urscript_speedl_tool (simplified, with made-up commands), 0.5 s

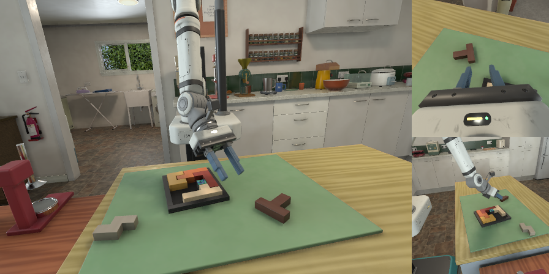R 49 227 446, 41 66 -63, -83 -1 -56, 41. Camera 312, -2 29 96, 100 5 0

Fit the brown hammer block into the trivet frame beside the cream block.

speedl(in_tool([0.035, -0.043, 0.058, 0.11, 0.01, -0.10]), a=5)
rq_move(160)
